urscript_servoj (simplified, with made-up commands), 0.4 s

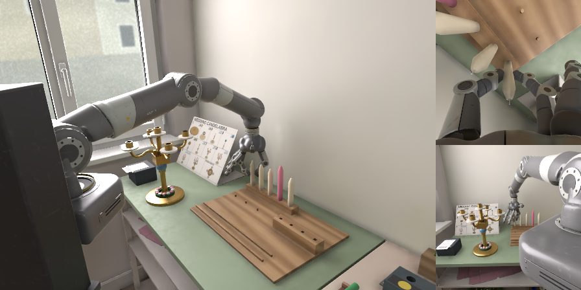R joints 33 73 1 43 -23 75 -144, 699 -399 862, 0 0 -100, -2 100 0, 14, tips 0 -19 175, 30 112 167, 0 18 177, -30 113 166. Torso joints 811. Base. Camera -496 -482 1405, 93 18 -33, 18 -98 -5
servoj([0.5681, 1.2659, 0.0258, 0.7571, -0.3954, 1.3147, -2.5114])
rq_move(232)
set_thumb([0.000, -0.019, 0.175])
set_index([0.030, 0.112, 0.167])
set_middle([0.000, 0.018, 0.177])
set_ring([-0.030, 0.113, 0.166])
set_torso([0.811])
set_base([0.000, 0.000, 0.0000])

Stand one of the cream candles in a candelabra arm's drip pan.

servoj([0.5677, 1.2558, 0.0251, 0.7630, -0.3971, 1.3186, -2.5122])
rq_move(254)
set_thumb([0.000, 0.009, 0.160])
set_index([0.030, 0.100, 0.175])
set_middle([0.000, -0.026, 0.151])
set_ring([-0.030, 0.100, 0.174])
set_base([0.000, 0.000, -0.0001])
